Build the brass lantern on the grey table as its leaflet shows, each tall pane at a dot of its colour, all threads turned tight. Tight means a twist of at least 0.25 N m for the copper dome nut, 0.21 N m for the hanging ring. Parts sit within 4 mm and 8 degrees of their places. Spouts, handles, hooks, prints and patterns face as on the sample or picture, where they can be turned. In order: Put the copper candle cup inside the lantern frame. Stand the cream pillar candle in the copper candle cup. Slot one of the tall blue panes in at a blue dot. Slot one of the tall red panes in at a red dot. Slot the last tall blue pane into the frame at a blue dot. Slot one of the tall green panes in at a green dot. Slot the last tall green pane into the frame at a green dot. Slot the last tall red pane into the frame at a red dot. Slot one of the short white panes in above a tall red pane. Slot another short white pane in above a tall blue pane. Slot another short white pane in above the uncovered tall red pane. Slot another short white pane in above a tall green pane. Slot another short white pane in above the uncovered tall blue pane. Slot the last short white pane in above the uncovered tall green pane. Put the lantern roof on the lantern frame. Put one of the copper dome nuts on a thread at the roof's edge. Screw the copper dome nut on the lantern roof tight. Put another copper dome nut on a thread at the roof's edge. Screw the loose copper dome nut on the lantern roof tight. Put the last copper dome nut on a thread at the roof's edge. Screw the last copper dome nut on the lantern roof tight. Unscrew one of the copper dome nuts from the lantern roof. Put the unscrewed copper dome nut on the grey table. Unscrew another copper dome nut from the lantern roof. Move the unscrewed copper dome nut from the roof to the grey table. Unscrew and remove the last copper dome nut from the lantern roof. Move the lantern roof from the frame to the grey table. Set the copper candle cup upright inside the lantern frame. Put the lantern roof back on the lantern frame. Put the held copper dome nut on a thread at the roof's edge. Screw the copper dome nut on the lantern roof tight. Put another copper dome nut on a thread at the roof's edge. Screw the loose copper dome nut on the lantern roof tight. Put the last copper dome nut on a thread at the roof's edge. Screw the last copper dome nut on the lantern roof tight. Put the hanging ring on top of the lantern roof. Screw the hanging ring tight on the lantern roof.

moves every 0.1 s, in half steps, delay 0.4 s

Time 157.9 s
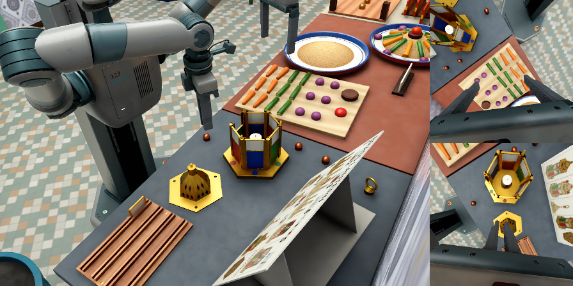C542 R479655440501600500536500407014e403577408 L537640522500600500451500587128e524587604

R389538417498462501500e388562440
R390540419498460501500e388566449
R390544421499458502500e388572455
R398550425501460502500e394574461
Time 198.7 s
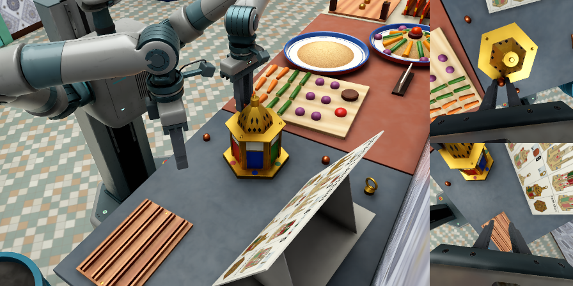C542 R470640396500600500524500403042e385581398 L508662470500600500422500438023e531591551

L498500501501466502510e496492501
L498500501500396500505
L498498501500364500500
L499496502500356500500
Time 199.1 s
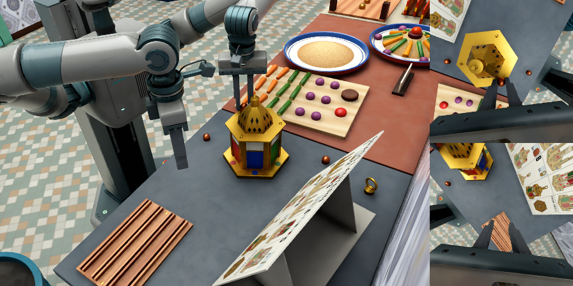C542 R470640396500600500524500403042e385581398 L508662470500600500401500515023e536598550

L501498502500354500500e473456508
L501498502500354500500
L501498502499368498500
L499496502499446498500
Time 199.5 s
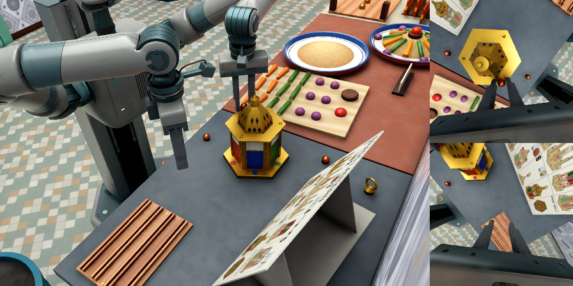C542 R469640396500600500524500403042e385581398 L508662470500600501402500481028e534595550

L499498502499536498488
L498500501500608500500e524538491
L498500501500636500500
L498500501500646500500
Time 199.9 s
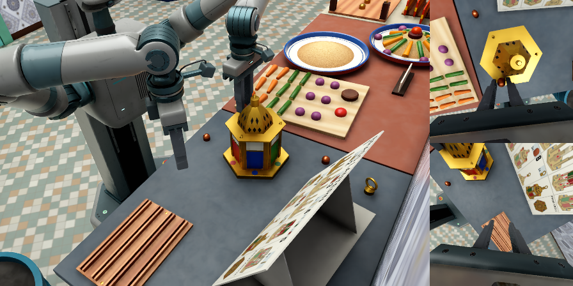C542 R469640396500600500524500403042e385581398 L508662470499600500447500415028e529588552

L498500501501648502500e528550488
L498500501501648502504
L498500501501634502500
L498500501498556501500
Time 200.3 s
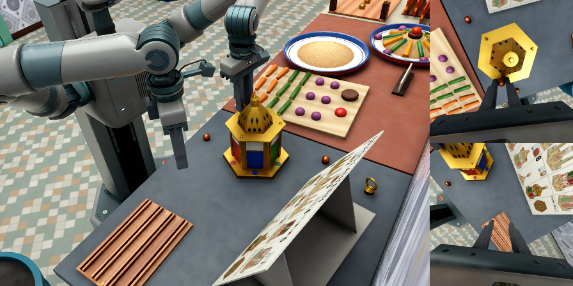C542 R470640396500600500524500403042e385581398 L508662470500600500421500438022e531591551

L498500501498466501510e496494501
L498500501498394501505
L499498502500364500500
L499496502500356500500e477456507
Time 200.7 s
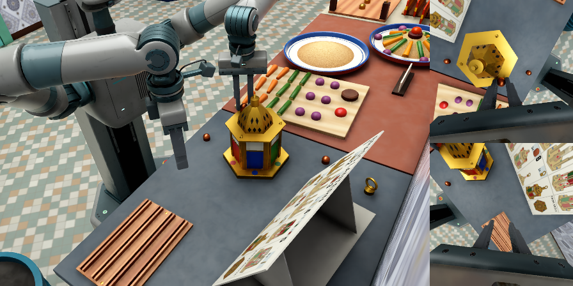C542 R470640396500600500524500403042e385581398 L508662470500600501401500515023e535598549

L501498502500354500500
L500498500500354500500e471452506
L499498502500368500500
L499498502500444500500
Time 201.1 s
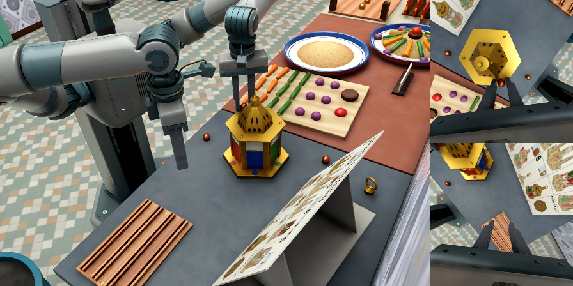C542 R469640396500600500524500403042e385581398 L508662470500600500402500481028e534596550

L499498502500530500488
L499500502500598500500e523536493
L498500501498628501500
L498500501498636501500
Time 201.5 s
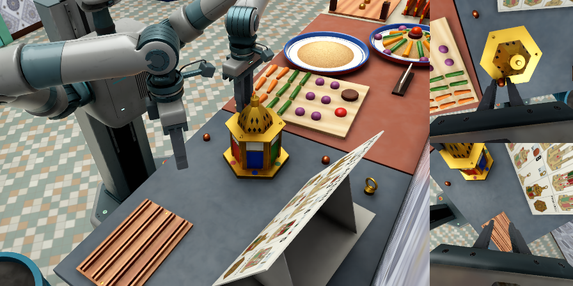C542 R469640396500600500524500403042e385581398 L508662470500600500454500411028e529587552

L498500501498638501500e528548488
L498500501498638501500
L498500501500632500500
L498500501500596500500
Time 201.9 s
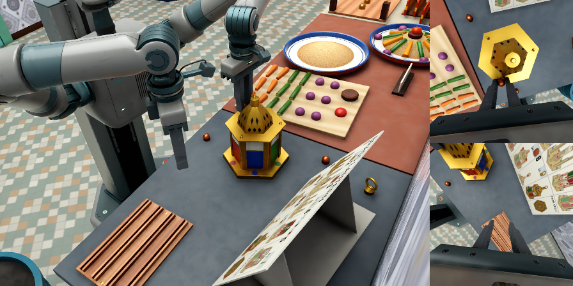C542 R470640396500600500524500403042e385581398 L508662470500600500424500435022e531591551

L498500501501554502500
hold
hold
hold
